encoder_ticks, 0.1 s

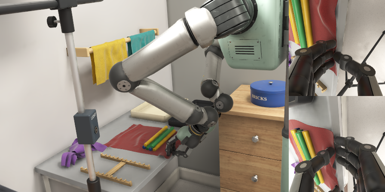R joints 52 19 -118 113 -59 -89 -5, 345 -61 767, 65 2 -76, -76 0 -65, 1, tips 0 -13 146, 23 4 145, 0 5 146, -23 5 146. L joints 65 19 -146 118 19 -88 124, 344 95 768, 65 0 -76, -76 -2 -65, 0, tips 0 2 141, 23 -10 147, 0 -13 148, -23 -11 147. Torso joints 802. Base. Camera -245 1092 1393, 55 -78 -31, -83 -55 -9
2638,2270,708,3334,1376,1035,1995,1,0,-13,146,23,4,145,0,5,146,-23,5,146,2784,2265,388,3394,2261,1051,3455,0,0,2,141,23,-10,147,0,-13,148,-23,-11,147,802,0,0,2048

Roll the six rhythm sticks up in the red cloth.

2639,2269,707,3333,1376,1037,1996,0,0,-10,145,23,7,147,0,6,147,-23,6,146,2783,2267,388,3393,2261,1052,3454,1,0,9,145,23,-8,147,0,-9,147,-23,-9,147,802,0,0,2048
